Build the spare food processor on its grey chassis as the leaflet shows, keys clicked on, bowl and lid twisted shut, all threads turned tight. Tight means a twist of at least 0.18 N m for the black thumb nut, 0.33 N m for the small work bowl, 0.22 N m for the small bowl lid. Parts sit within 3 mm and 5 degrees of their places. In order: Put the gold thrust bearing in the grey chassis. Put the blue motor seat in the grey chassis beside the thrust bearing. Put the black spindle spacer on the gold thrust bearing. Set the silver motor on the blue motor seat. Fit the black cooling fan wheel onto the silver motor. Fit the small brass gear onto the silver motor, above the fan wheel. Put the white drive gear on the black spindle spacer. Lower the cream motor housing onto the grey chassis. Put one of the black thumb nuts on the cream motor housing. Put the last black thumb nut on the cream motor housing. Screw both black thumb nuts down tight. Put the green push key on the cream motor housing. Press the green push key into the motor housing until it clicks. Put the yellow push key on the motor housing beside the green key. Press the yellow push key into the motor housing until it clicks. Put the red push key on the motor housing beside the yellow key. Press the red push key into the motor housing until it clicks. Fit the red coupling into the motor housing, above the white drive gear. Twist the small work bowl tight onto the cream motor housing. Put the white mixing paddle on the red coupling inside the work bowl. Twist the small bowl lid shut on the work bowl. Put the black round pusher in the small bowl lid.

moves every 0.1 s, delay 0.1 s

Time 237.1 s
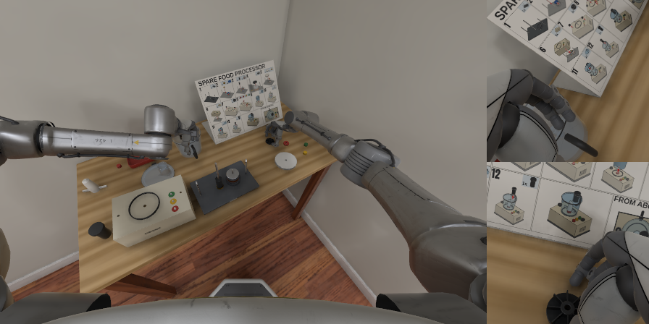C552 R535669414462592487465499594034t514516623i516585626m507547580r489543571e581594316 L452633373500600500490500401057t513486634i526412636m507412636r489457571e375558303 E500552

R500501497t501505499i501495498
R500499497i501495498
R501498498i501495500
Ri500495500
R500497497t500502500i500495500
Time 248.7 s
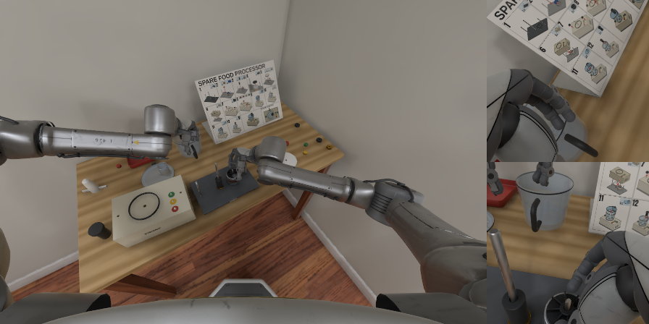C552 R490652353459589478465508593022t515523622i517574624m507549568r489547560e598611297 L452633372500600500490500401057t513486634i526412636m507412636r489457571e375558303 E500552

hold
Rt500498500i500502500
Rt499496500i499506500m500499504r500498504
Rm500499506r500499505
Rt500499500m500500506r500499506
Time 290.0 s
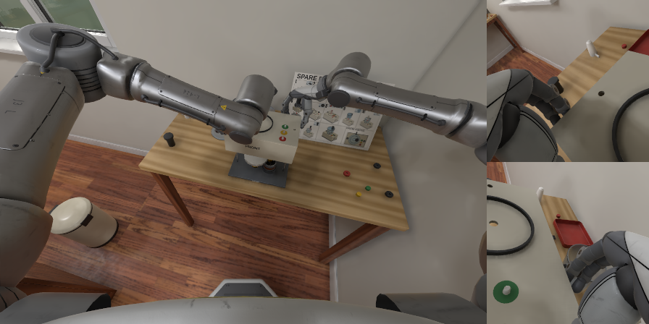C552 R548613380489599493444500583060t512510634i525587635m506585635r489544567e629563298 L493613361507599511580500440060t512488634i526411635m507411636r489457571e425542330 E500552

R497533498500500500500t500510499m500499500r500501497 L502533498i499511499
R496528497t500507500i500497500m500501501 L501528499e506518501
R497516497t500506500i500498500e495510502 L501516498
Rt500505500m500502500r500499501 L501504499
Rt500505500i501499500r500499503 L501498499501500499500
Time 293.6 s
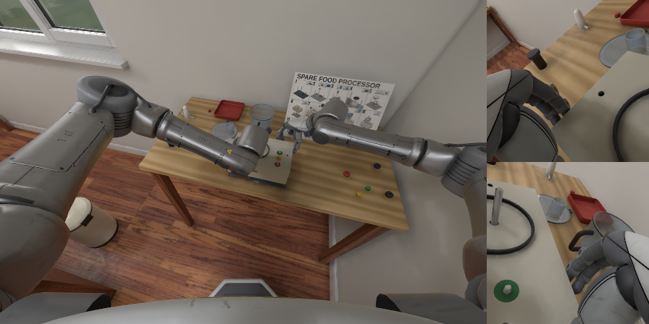C552 R547643380488599493443500582060t512510634i525587636m507585635r489545564e625579297 L493643361507599511580500441059t512487634i526412635m507411636r489457571e428561330 E500552

R496507498t500506500r500499503 L501507498i500511499e504503500
R497507498t500506500 L501507499
R497505498t500506500 L501506499
R496502498t500507500i500499500m500499500r500500501 L501503499
R496500498t500509500i500498500r500500499 Li500510500
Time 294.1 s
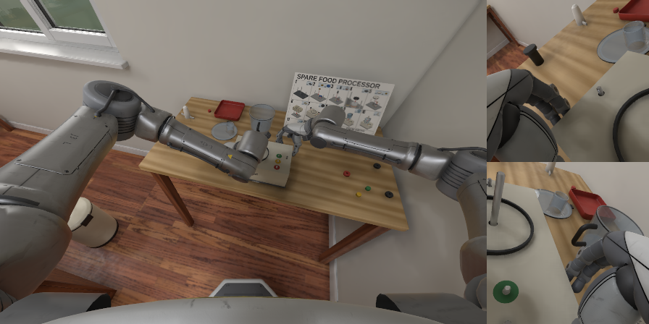C552 R547647381488599493444500583061t512509634i526587636m507585635r489544567e624581297 L493647361508599511580500441059t512487634i526412635m507411636r489457571e429563330 E500552

Rt500509500
Rt500509500r500501498
R497499498t500506500i500499500 Lt501497500i499509499m500499499
R500499499t500502500r500500501 L497498498t500501500i500505500m500495500
R504499500t500499500i500501500 L494496496t499503500i500503500m500494500
R507499501m500501500 L495487496t499504500i500501500
R508497501t500498500i500503500m500503500 L497477497t499504500i500498500
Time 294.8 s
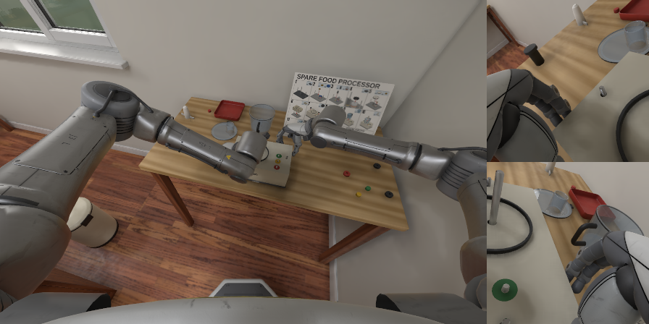C552 R549647381488599492444500583060t512510634i525587636m507585635r489544566e625581296 L491646360508599511580500440062t512489634i526414636m507406636r489457571e427561329 E500552

R505487501t499495500i500507500m500510500r500499502 L498472498t499503500i500493500e496481502
R502476500t499496500r500499504 L498473499i500492500
R500470499t500498500 L499482500
R498471498t500501500 L499493499t500501500
R499482499r500500501
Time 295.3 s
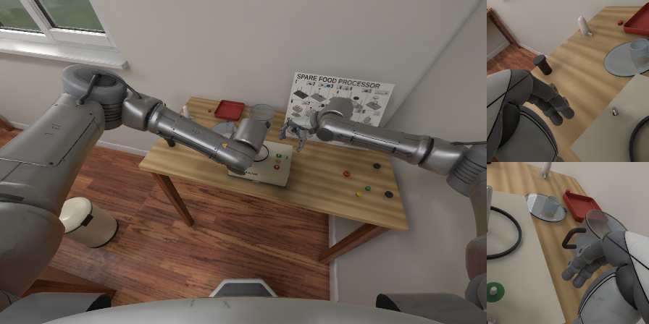C552 R551637382488599493444499583072t511506634i525594636m507594635r489543570e627575297 L491635360508599511580500440070t512492634i526406636m507405635r489457571e426554330 E500552

Rr500500501
R499499499
hold
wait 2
R498499499 L498499499
R497499499 L497499498
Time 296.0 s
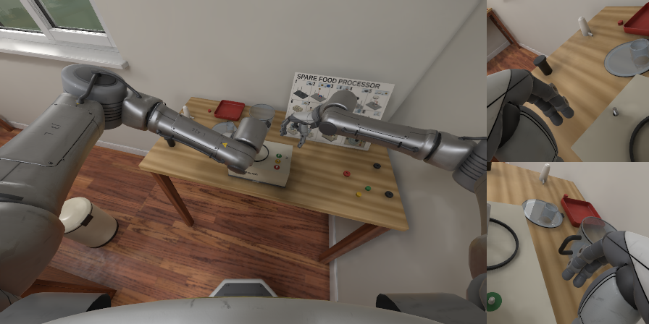C552 R551635382488599493444500583072t511507634i525594636m507595635r489543571e627574297 L491635360508599511580500440071t512493634i526406636m507405635r489457571e426554330 E500552

R497499499 L497500498
hold
hold
L498497500500501500500
L495491503499505500500
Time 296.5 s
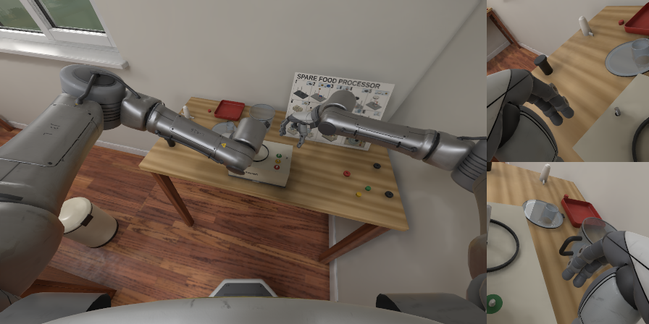C552 R550635382488599492444500583072t511507634i525594636m507595635r489543571e627574297 L490635360508599511580500440071t512493634i526406636m507405635r489457571e425554330 E500552

L491485507498509501500
L486478510498513503500
L484474512498516503500
L484472513498517503500e480471494
L484472513497517503500
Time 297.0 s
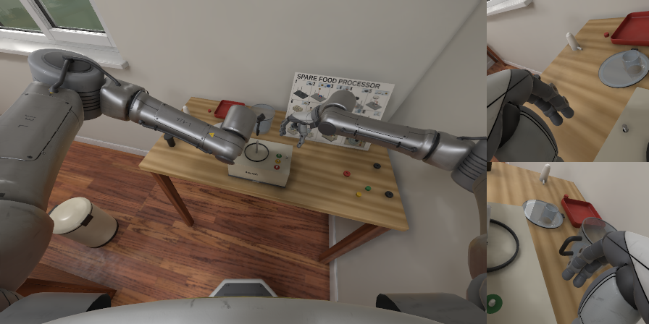C552 R550635382488599492444500583072t511507634i525594636m507595635r489543571e627574297 L485625365506600506565501424071t512493634i526406636m507405635r489457571e415542328 E500552

L484472513497516503500
R499499498 L484473512497516503500
L487476510498514503500
L490482507499510502500
L494490504500505501500
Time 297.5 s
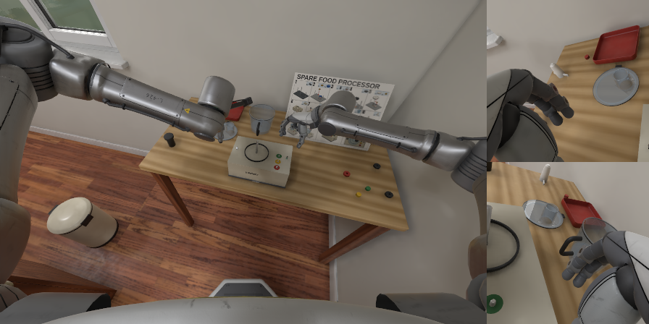C552 R550635382488599492444500583072t511507634i525594636m507595635r489543571e627574297 L477612372500600500541500409071t511493634i526406636m507405635r489457571e405532324 E500552

hold
hold
hold
hold
hold
B501502497
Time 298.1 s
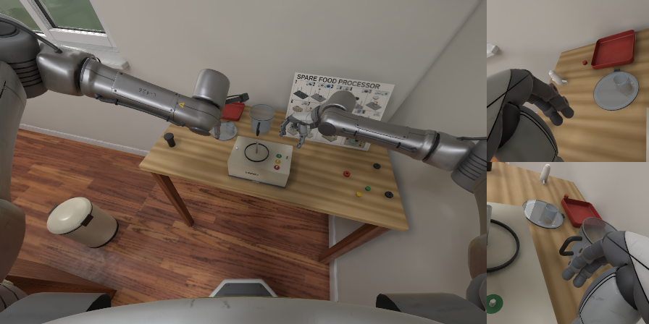C552 R550635382488599492444500583072t511507634i525594636m507595635r489543571e627574297 L476610373500600500539500408071t511493634i526406636m507405635r489457571e405531323 E500552

B503509487
L499499499 B506518472
B510527458
B513534447
B516540437
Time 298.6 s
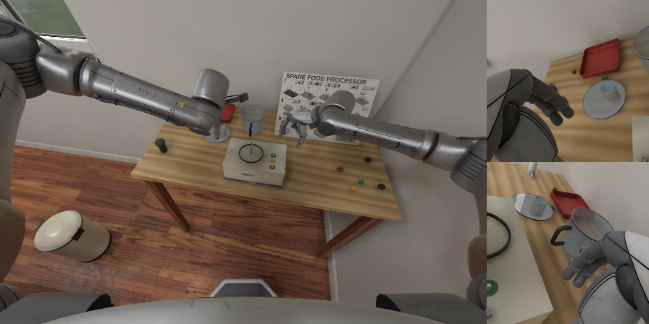C552 R550635382488599493444500583072t511507634i525594636m507595635r489543571e626574298 L476610373500600500539500408071t511493634i526406636m507405635r489457571e404531324 E500552

B517544431
B518546427
B519546427
B519545429
B516541435
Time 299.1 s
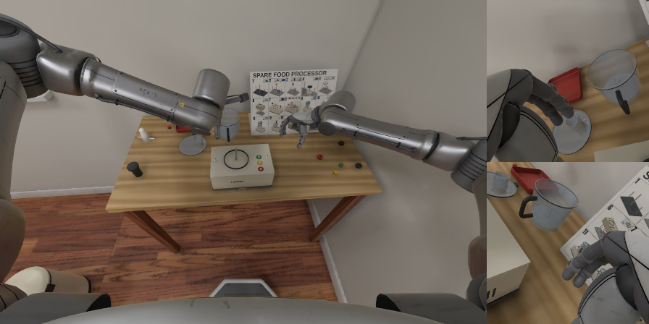C552 R550635382488599493444500583072t511507634i525594636m507595635r489543571e627574297 L476610373500600500539500408071t511493634i526406636m507405635r489457571e405531324 E500552

B513534445
B511528456
B507519470
B503510484
hold
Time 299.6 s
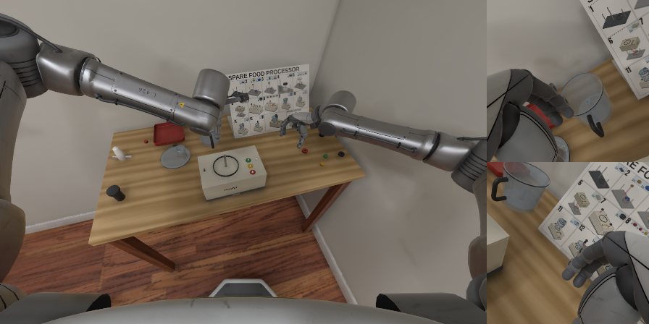C552 R551635381488599492444500583072t511507634i525594636m507595635r489543571e628574296 L477611372500600500539500408071t511493634i526406636m507405635r489457571e405531323 E500552

hold
hold
hold
hold
hold
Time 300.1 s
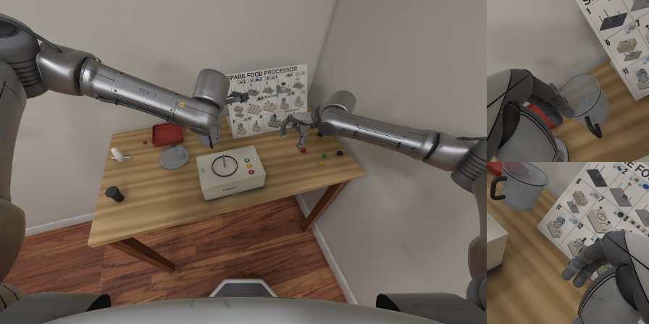C552 R550635382488599492444500583072t511507634i525594636m507595635r489543571e627574297 L476610373500600500539500408071t511493634i526406636m507405635r489457571e405531323 E500552

hold
hold
hold
R501499499500501500500t500499500
R511502499500505499500t500503500i500497500m500496501
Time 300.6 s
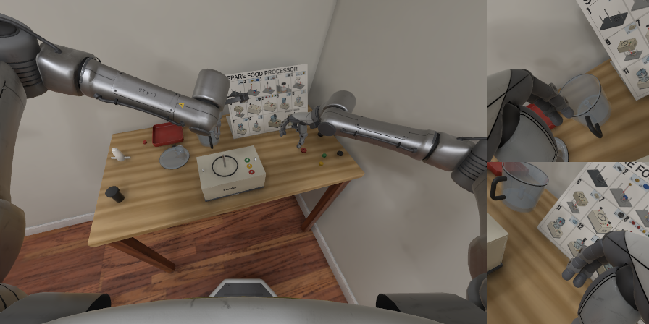C552 R550635382488599492444500583072t511507634i525594636m507595635r489543571e627574297 L476610372500600500539500408071t511493634i526406636m507405635r489457571e405531323 E500552

R523505499500510498500t501506500i500493500m500493501
R534507499500514498500t502509500i500490500m500490500
R542508500501516498500t502510500i500490500m500489500
R545509500501516497500t502510500i500494500m500494500
R545510500501516497500t501508500i500495500m500495500
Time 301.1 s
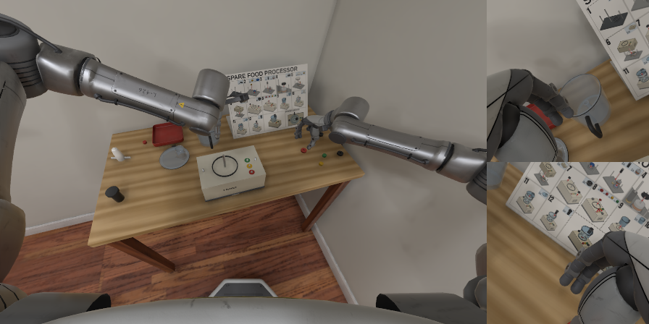C552 R569639382490599495467501594047t513518634i525582636m507582636r489543571e634576288 L476610372500600500539500408071t511493634i526406636m507405635r489457571e404531323 E500552

R544510500501517497500t500503500i500496500m500497500
R544510499501517497500t500499500i500499500m500499500
R543509500501517497500t500507499i500495499m500495499r500500499
R544510500501517496500t500501500i500499500m500499500r500500501e505504490
R545509500501517496500t500505499i500497499m500497499r499500500
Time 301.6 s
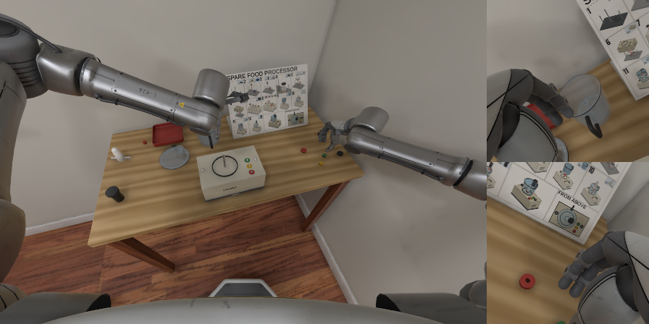C552 R594645383495600499498501600036t514525634i525577635m507577635r489543571e639579279 L476610373500600500539500408071t511493634i526406636m507405635r489457571e404531323 E500552

R544509500501517497500t500498500i500501500m500501500r500500501
R543510500501517497500m500501500
R542511500501516496500
R534511500501513497500
R523510499501509498500
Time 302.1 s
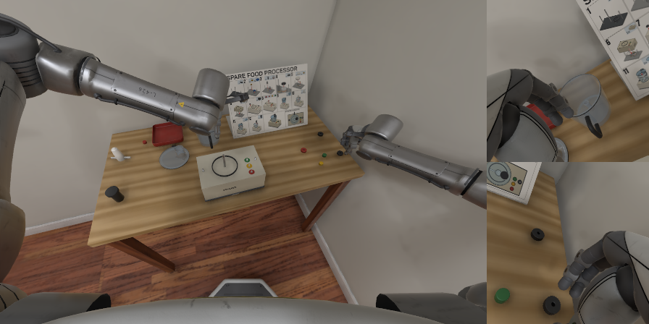C552 R617651383499600501527499596038t514523634i525578635m507578635r489543572e640582275 L476610373500600500539500408071t511493634i526406636m507405635r489457571e404531323 E500552

R511506499
R502501499500502499500
hold
hold
hold
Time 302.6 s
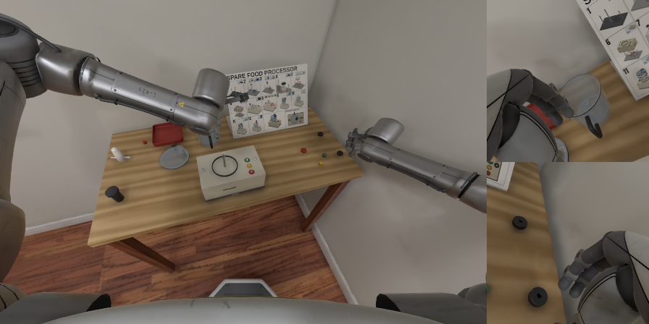C552 R620653383500600501532499595038t514523634i525578635m507578635r489543572e639583274 L476610373500600500539500408071t511493634i526406636m507405635r489457571e404531323 E500552

hold
hold
R500498500
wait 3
R495509508
R492519516
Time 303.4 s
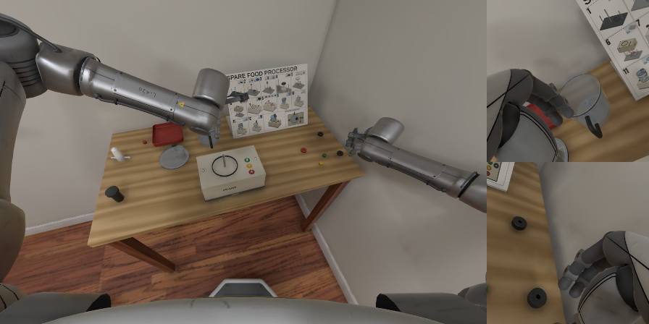C552 R620653384500600501532499595038t514523634i525578635m507578635r489543572e638585276 L476610373500600500539500408071t511493634i526406636m507405635r489457571e404531323 E500552

R491523517e480515520
R493522514
R495519507
R498516500
R500508498
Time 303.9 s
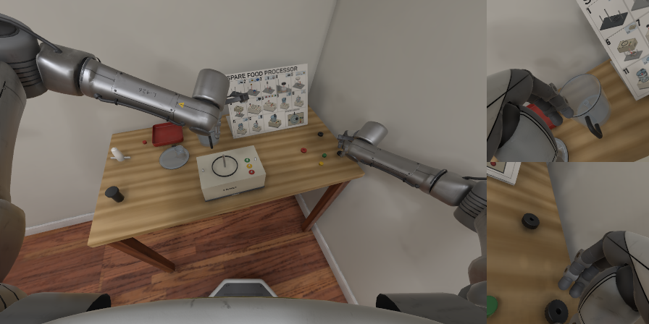C552 R617665391500600501531499595038t514523634i525578635m507578635r489543572e631591282 L476610372500600500539500408071t511493634i526406636m507405635r489457571e404531323 E500552

R499502498
hold
hold
Rt500501500i500499500m500499500
Rt501504500i500496500m500495500
hold
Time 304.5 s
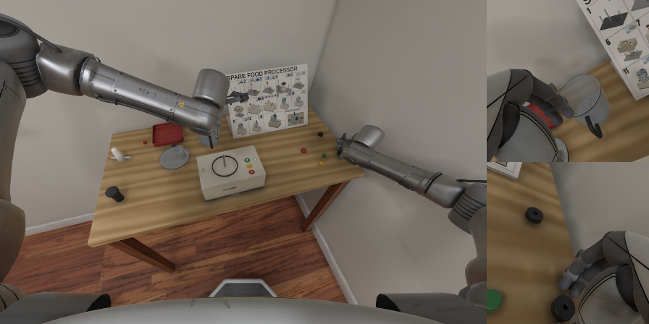C552 R617667391500600501531499595037t514524634i525577635m507577635r489543572e630592282 L476610373500600500539500408071t511493634i526406636m507405635r489457571e404531323 E500552

Rt501504500i500496500m500495500
Rt500503500i500496500m500495500
Rt500503500i500496500m500495500
Rt500503500i500496500m500495500
Rt501503500i500496500m500495500
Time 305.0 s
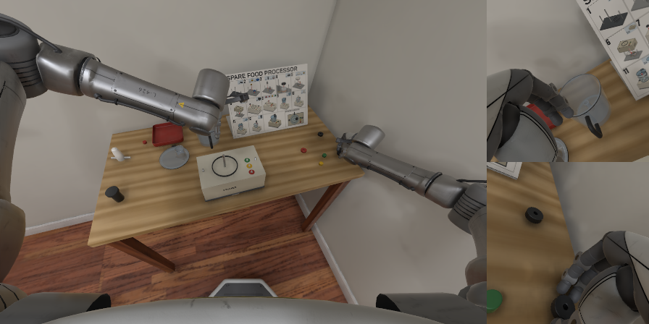C552 R617667391500600501532499595025t515529634i525571635m507569635r489543572e630592282 L476610373500600500539500408071t511493634i526406636m507405635r489457571e404531323 E500552

Rt501504500i500496500m500495500
Rt500499500i500496500m500501500
Ri500496500
Ri500498500m500501499
Rt501507499m500496499r500500499
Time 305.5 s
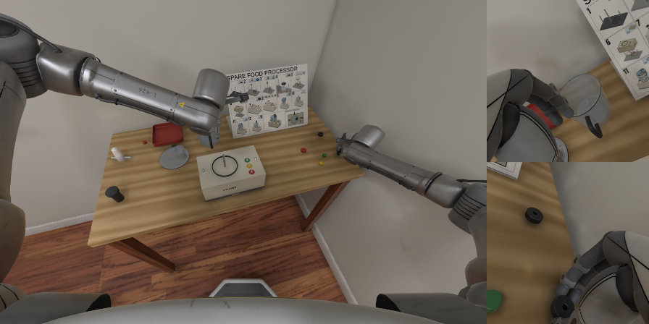C552 R617667391500600501532499595022t515528634i526565635m507568636r489543572e630592282 L476610373500600500539500408071t511493634i526406636m507405635r489457571e404531323 E500552

Rt501510498m500494498r500500497
Rt501507499m500496499
Rt501507499i499498499m500496499r500500497
Rt501508499i499497499m499495499r500500497
Rt501508498r500500497
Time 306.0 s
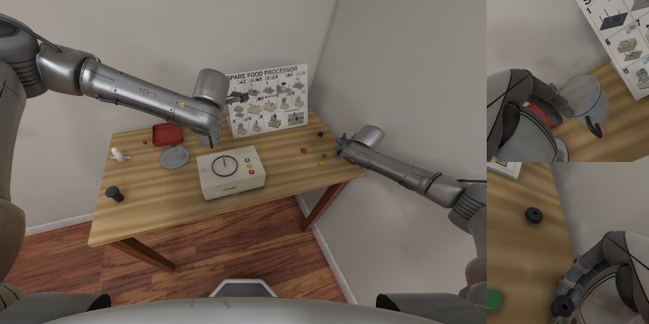C552 R617667391500600501532499595020t515530634i525566635m507567635r489543568e630592282 L476610373500600500539500408071t511493634i526406636m507405635r489457571e404531323 E500552

Rt501509498r500500497
R497497499t501509498m500495498r500500497
R490489497500499500500t501509498r500501497
R480480494500497500500t500509498i500496499r500501497
R466476490500496500500t500509498m500494498
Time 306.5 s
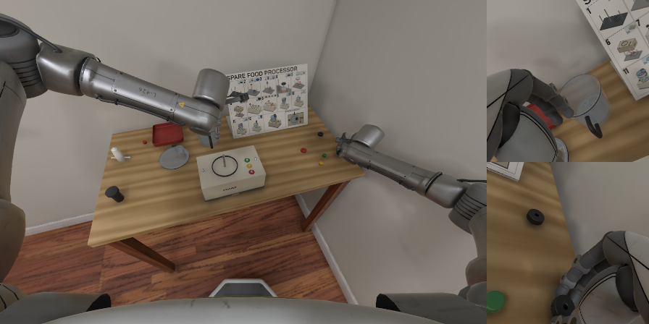C552 R615664390500600501530499595019t515531634i525566635m507566636r489544563e631591281 L476610372500600500539500408071t511493634i526406636m507405635r489457571e404531323 E500552

R455477487500495500500t500510497i499496498m500494497r500501498
R450479486500494500500t501511497i499496498m500493497e498497504
R449480486500494500500t501511497r500501499e496497507
R449480486500494500500t500511497r499502499
R448480485499494500500t500511497
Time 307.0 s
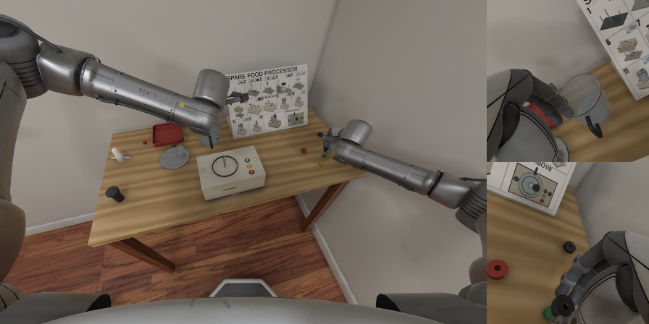C552 R591653384501600502521498598019t515531634i526565635m507566635r489546561e631590282 L476611373500600500539500408071t511493634i526406636m507405635r489457571e405531323 E500552

R449480485499494500500t500511497
R448480486499494500500t500511497
R448480486500494500500t500511497i499496499e486501518
R448480486500494500500t500511497
R449481485499494501500t500511497
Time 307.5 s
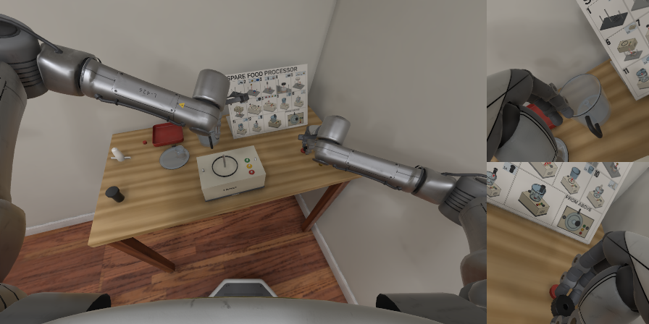C552 R563643377501600502510497599019t515531634i525565635m507566635r488547560e625591290 L476610373500600500539500408071t511493634i526406636m507405635r489457571e405531323 E500552

R449480485499494501500t500511497
R450481485499494500500t500511497
R450481486500494500500t500511497e474500523
R449482486500494500500t500511497e472499524
R449484486500494500500t500511498e469501523
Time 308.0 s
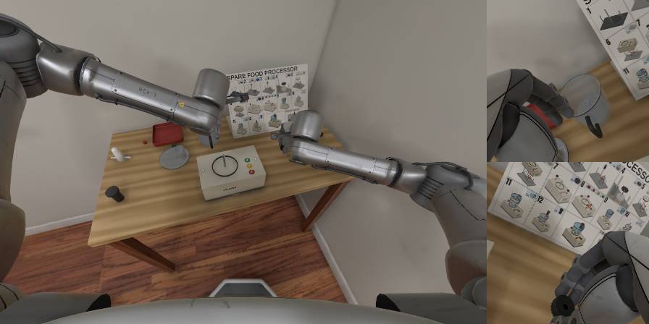C552 R536633369500600502499498600019t515531634i525565635m507566635r488547560e613593301 L476610373500600500539500408071t511493634i526406636m507405635r489457571e405531323 E500552

R450491485499494500500t500511498e466505520
R453498486499494500500t500511497e466507516
R467511490500496500500t500511497e475510508
R482520494t500511497e487512500
R494516496500499501500t500511497
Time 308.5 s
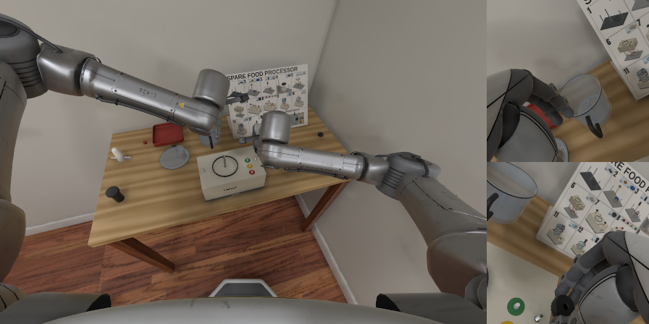C552 R514633364501600502490499600019t515531634i525565635m507566635r488547560e600597307 L476611372500600500539500408071t511493634i526406636m507405635r489457571e405531323 E500552

R500505499t500511497
Rt500511497
R500500499t500511497
Rt500511497
Rt500511497
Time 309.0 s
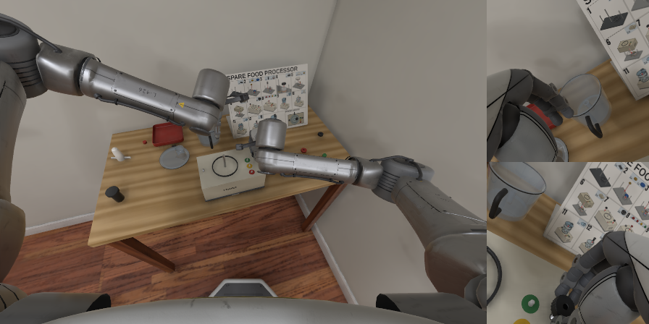C552 R513636363500600501490498599019t515531634i525565635m507566635r488547560e599598306 L476610373500600500539500408071t511493634i526406636m507405635r489457571e405531323 E500552

Rt500511497
Rt500511497
Rt500511497
Rt499511498
R501499499t499511498i500497499m499493497
Rt499511497
R501499498t499511497
Rt499511497m500493497
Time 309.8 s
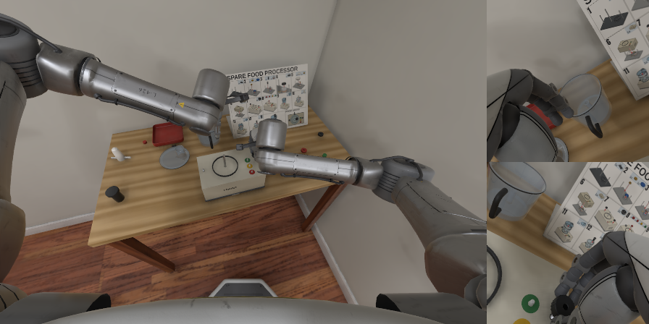C552 R513636363500600502490498599019t515531634i526566635m506566635r488547560e599598306 L476610373500600500539500408071t511493634i526406636m507405635r489457571e405531323 E500552

Rt499511497i499496499
Rt499511497
R500501499t499511497
R501503499t499511497
R502504499t499511497
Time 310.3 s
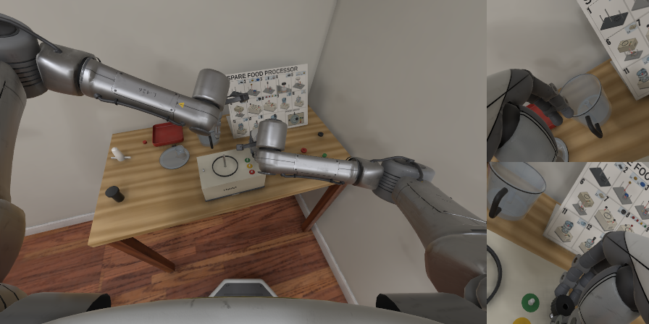C552 R513637363500600501490499599019t515531634i526565635m506566635r488547560e600598306 L476610373500600500539500408071t511493634i526406636m507405635r489457571e405531323 E500552

R501504499t499511497
R500504499t499511497
R500504499t499511497
R500503499t499511497
Rt499511497
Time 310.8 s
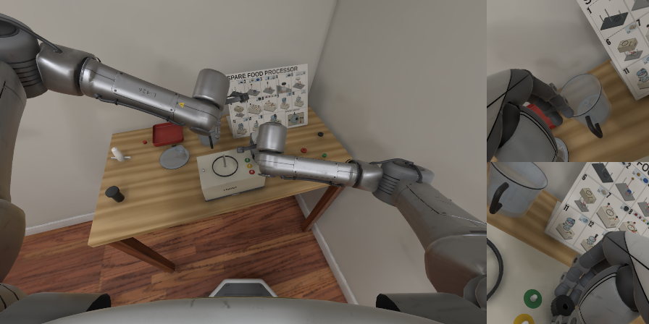C552 R514640363500600501490499599019t515531634i526565635m506566635r488547560e600600305 L476610373500600500539500408071t511493634i526406636m507405635r489457571e405531323 E500552

Rt499511497
R500499499t499511497
Rt499511497
Rt499505499i500498500m500496499
Rt500500501i500501500m500499500
Rt500499500m500501500
hold
Rt500500499i500501500m500501499
Rt500499500i500502500m500501500
Rt499495500i500505500m500506500
Rt499495500i500507500m500508500r500498505
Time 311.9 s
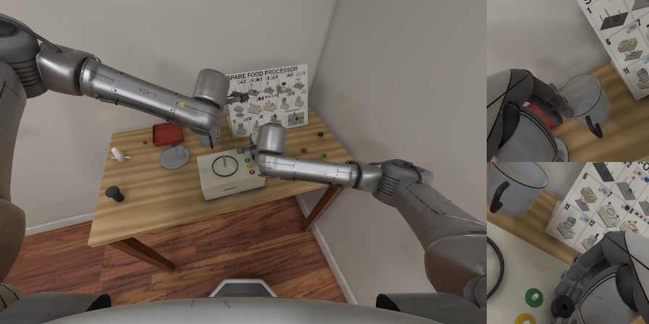C552 R514640363500600501490498599024t515528634i526568635m506568635r488547560e600600305 L476610373500600500539500408071t511493634i526406636m507405635r489457571e405531323 E500552

Rt500497500r501497507
Rt500501500m500503500r501497507
R500494499r500499506
R500486499i500501500
R500480499r500500503
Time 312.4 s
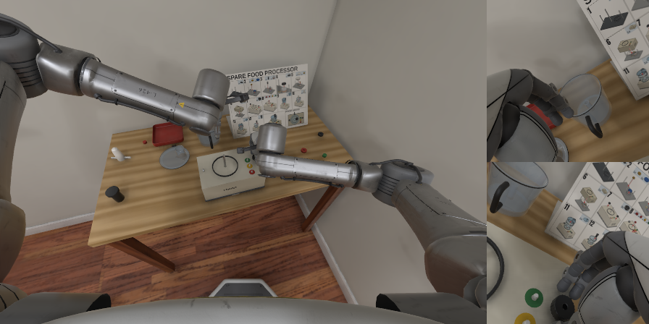C552 R514638363500600502490498599033t514526634i526574635m506575635r489544569e600599305 L476610373500600500539500408071t511493634i526406636m507405635r489457571e405531323 E500552

R500479499
R500484499
hold
hold
hold
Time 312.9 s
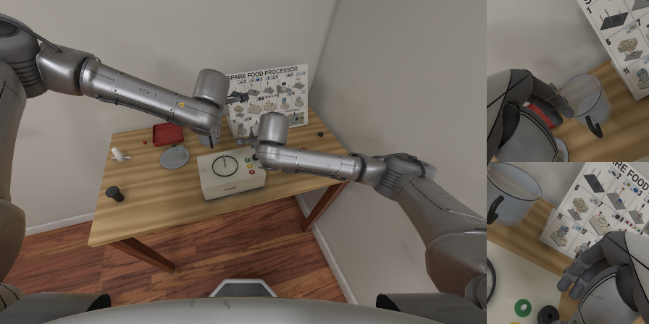C552 R514631363500600502490498599033t515526634i526575635m506575635r489544571e600596307 L476610373500600500539500408071t511493634i526406636m507405635r489457571e405531323 E500552

hold
R513502506500502500500t500498500i500502500m500502500 L493493506
R526505514500504500500t500497500i500503500m500503500e516494495 L486486514
R537507520500505500500 L480479521
R544508524500505500500 L476475526
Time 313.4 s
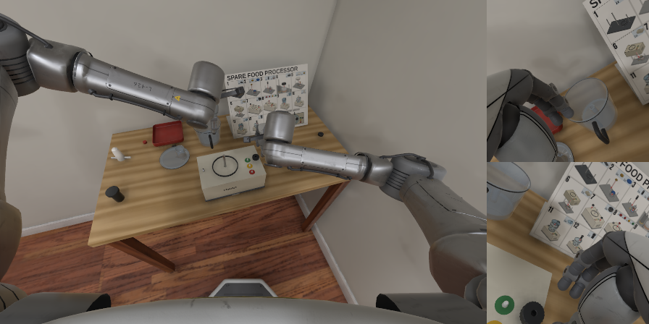C552 R523633369500600501494499600038t514524634i526578635m507578635r489544571e606594305 L471605378500600500538500408071t511493634i526406636m507405635r489457571e401528321 E500552

R547509526500506500500 L474473528
R547509526501506500500 L474474527
R546508526501506500500e517493492 L473474527e492488494
R546509526501506500500e514492494 L475475526e495489494
R546509526501507500500e511494495 L479479521500501500500e497493497
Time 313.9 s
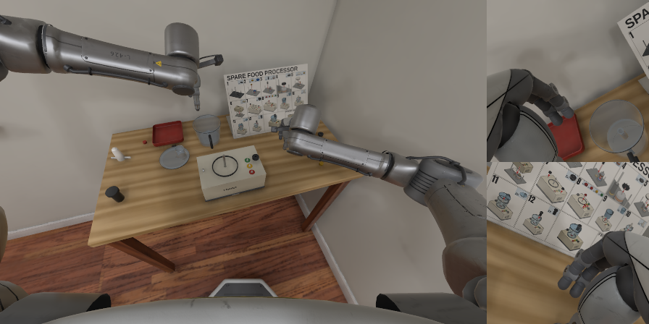C552 R549639383500600501505499600039t514523634i526578635m506578635r489544571e616591299 L457592394500600500538500408071t511493634i526406636m507405635r489457571e396522317 E500552

R547510525501507500500 L484484515e498497498
R546509525501506499500 L491490508501500500500e500499500
R546509526500506499500
R546508526501506500500
R546508526501506500500
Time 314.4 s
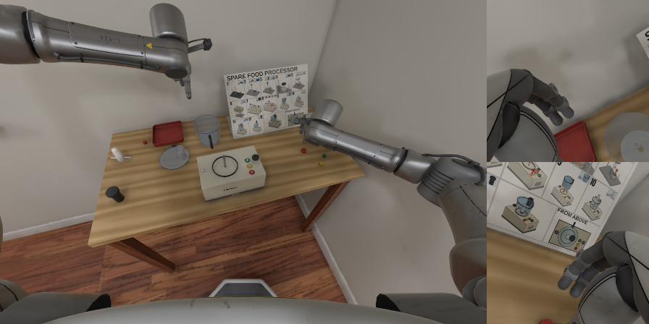C552 R574645398500600501517499599039t514523634i526578635m506578635r489544571e620588297 L453588398500600500538500407071t511493634i526406636m507405635r489457571e395521316 E500552

R546509526501506500500
R545509526501506500500
R544510525501507499500
R542510524501506499500e485497515
R534510520501505499500
